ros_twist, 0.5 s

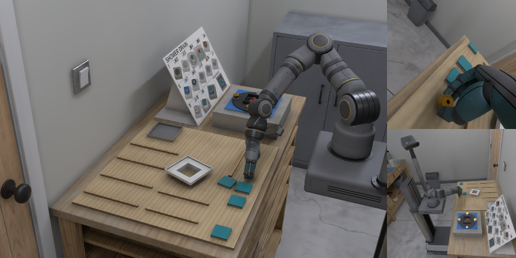R 349 183 29, 0 1 -100, 0 100 1, 18, tips 12 22 104, 18 52 105, 3 53 105. Base. Camera 79 1462 947, 30 -81 -50, -93 -36 2

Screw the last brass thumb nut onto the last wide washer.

twist: {linear: {x: 0.010, y: -0.045, z: 0.081}, angular: {x: 0.00, y: 0.00, z: -0.15}}
gripper: {position: 0.003}
thumb: {thumb_x: 0.000, thumb_y: 0.000, thumb_z: 0.000}
index: {index_x: 0.000, index_y: 0.000, index_z: 0.000}
middle: {middle_x: 0.000, middle_y: 0.000, middle_z: 0.000}
cmd_vel: {linear: {x: 0.000, y: 0.000}, angular: {z: 0.000}}
